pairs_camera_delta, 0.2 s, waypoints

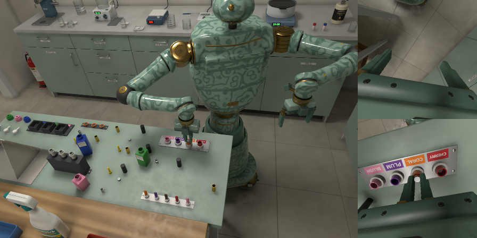R 45 96 1200, 9 71 70, 97 10 -23, 14. L 504 12 1103, 9 72 69, 99 -15 2, 110. Base. Camera 952, -9 -72 -69

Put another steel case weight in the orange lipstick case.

R: position x=+0 y=+2 z=+1 rotation rx=-0.2 ry=+0.3 rz=-0.2 grip=+11 | L: position x=+0 y=+0 z=+0
